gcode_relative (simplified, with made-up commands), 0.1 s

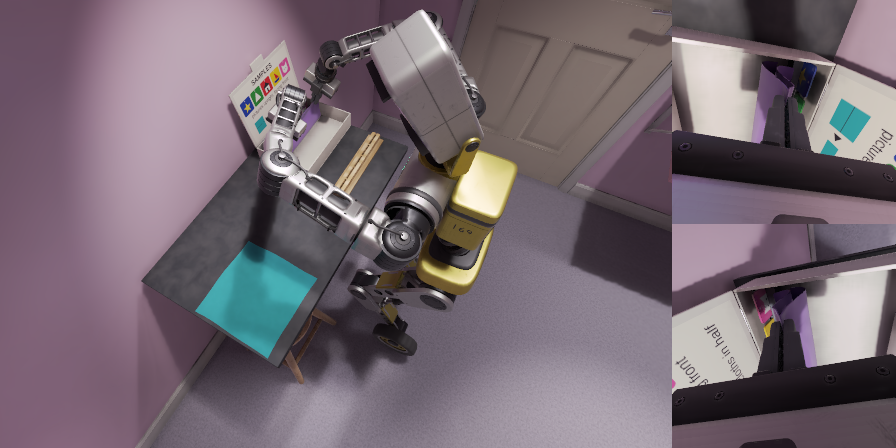R 543 -260 108, 37 -1 -93, -93 1 -37, 2. L 546 -51 108, 37 -1 -93, 93 -2 37, 2. Base. Camera -10 542 933, 26 -41 -87, -88 -47 -4

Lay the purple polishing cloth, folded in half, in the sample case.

T1 G91 G1 X-11.2 Y1.0 Z-8.1 A0.0 B1.8 C0.0 S0.0
T2 G91 G1 X-10.9 Y-0.3 Z-8.5 A-0.2 B1.3 C0.0 S2.0
